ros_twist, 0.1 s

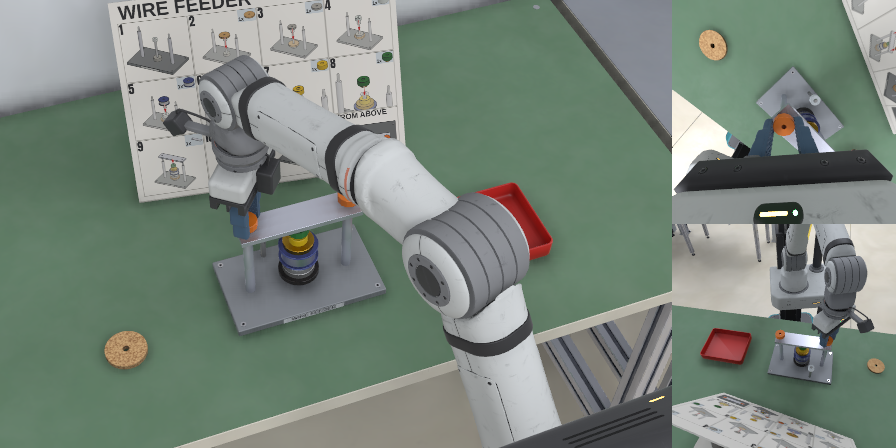R 616 39 1015, -1 -1 -100, 59 -80 0, 29. Camera -191 506 2099, 52 -39 -76, -59 -81 2

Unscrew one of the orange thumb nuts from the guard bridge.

twist: {linear: {x: 0.000, y: -0.001, z: 0.000}, angular: {x: 0.07, y: 0.02, z: 2.23}}
gripper: {position: 0.019}
